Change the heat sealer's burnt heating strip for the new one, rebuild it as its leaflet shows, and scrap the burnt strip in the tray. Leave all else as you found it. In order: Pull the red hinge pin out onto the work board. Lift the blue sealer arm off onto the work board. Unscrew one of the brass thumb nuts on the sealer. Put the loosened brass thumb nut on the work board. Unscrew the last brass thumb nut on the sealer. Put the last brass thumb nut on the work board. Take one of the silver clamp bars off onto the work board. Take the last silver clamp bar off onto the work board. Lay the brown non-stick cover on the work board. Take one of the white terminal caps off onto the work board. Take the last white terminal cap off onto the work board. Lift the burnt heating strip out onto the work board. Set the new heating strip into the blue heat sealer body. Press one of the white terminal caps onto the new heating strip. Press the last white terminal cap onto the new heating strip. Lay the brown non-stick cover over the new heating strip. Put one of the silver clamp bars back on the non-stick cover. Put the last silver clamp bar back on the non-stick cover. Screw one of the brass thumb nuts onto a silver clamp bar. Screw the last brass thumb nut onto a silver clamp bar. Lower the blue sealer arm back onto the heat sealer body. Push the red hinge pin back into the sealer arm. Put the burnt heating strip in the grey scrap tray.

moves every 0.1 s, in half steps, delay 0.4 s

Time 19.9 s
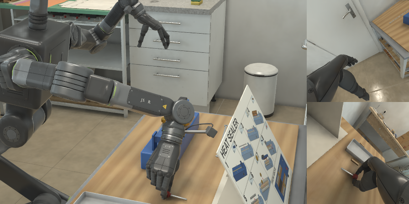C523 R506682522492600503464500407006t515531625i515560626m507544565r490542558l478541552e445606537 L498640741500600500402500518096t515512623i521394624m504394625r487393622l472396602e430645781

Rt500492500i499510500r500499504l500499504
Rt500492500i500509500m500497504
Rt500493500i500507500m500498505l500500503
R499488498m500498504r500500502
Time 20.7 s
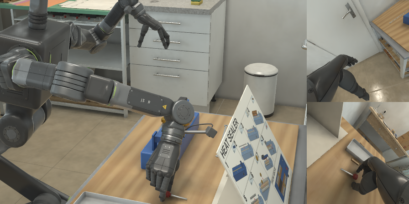C523 R506682522492600503464500407020t515522624i515572625m507542570r490540562l478540556e445606537 L498640741500600500402500518096t515512623i521394624m504394625r487393622l472396602e430645781

R498426501t500502500i500498500r501500500l501500500
R498428501t499497501i499502501m500500502r500500502l500500501e494462506
R498428501
R500426500
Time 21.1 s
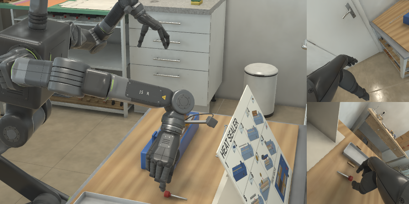C523 R506672522492600503464500407013t516528624i516567625m507544572r490540565l479539558e443603537 L498640741500600500402500518096t515512623i521394624m504394625r487393622l472396602e430645781

R499424498t500499500m500500501
R497432499
R497442499
R497458499
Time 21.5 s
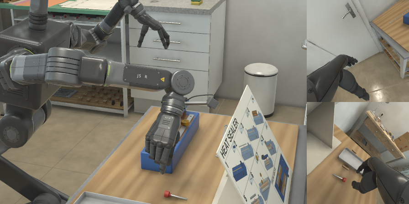C523 R506659522492600503464500407016t515525625i515569626m507543574r490540566l478539559e441596537 L498640741500600500402500518096t515512623i521394624m504394625r487393622l472396602e430645781

R499478498
hold
hold
hold
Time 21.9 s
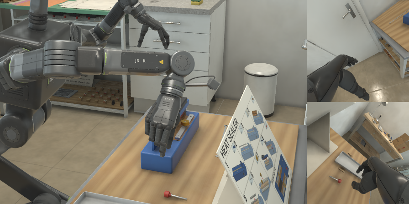C523 R506646522492600503464500407016t515525624i515569626m507543574r490540566l478539559e440591538 L498640741500600500402500518096t515512623i521394624m504394625r487393622l472396602e430645781

hold
Rt500499500i500502500
R497498499t500491502i500510502m499500510
Rt500482502i503517502m498513534
Rt500472500i506528500m498542548
Rt501472497i506522498m499555539
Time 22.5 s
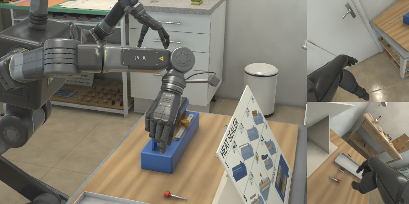C523 R506645522492600503464500407017t515525624i515569626m507543574r490540566l478539559e440590538 L498640741500600500402500518096t515512623i521394624m504394625r487393622l472396602e430645781

Ri506518497m502549517
Rt500490497m502526502
Rt500496499m502512499
hold
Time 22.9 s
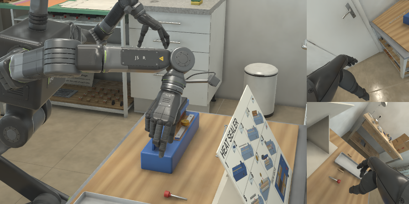C523 R506645522492600503464500407062t515503626i519593627m504566618r490540566l478539559e440590538 L498640741500600500402500518096t515512623i521394624m504394625r487393622l472396602e430645781

hold
Rm500501500
R499496505500498500500t500510502i501495501m500495500
R499494514500492500500t500512501i500490500m500489499
